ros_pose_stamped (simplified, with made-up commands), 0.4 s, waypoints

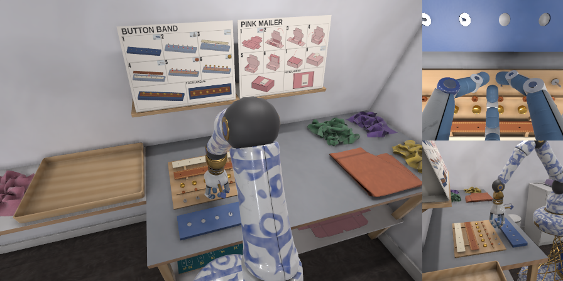R 475 -10 60, -1 0 -100, 51 86 -1, 12, tips 0 -14 146, 12 7 147, -12 6 146. Base. Head -15 41. Camera 22 130 768, 73 -19 -66, -26 -97 0
pose: {position: {x: 0.4753, y: -0.0098, z: 0.0595}, orientation: {x: -0.263, y: -0.965, z: 0.004, w: 0.005}}
gripper: {position: 0.0116}
thumb: {thumb_x: 0.0000, thumb_y: -0.0140, thumb_z: 0.1462}
index: {index_x: 0.0121, index_y: 0.0068, index_z: 0.1466}
middle: {middle_x: -0.0118, middle_y: 0.0065, middle_z: 0.1461}
base: {forward: 0.0000, left: 0.0000, turn_left: 0.000}
head: {pan: -0.258, tilt: 0.722}

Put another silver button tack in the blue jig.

pose: {position: {x: 0.5053, y: 0.0039, z: 0.0588}, orientation: {x: -0.262, y: -0.965, z: 0.002, w: 0.002}}
gripper: {position: 0.0117}
thumb: {thumb_x: 0.0000, thumb_y: -0.0133, thumb_z: 0.1462}
index: {index_x: 0.0113, index_y: 0.0061, index_z: 0.1466}
middle: {middle_x: -0.0114, middle_y: 0.0068, middle_z: 0.1462}
base: {forward: -0.0001, left: 0.0006, turn_left: 0.000}
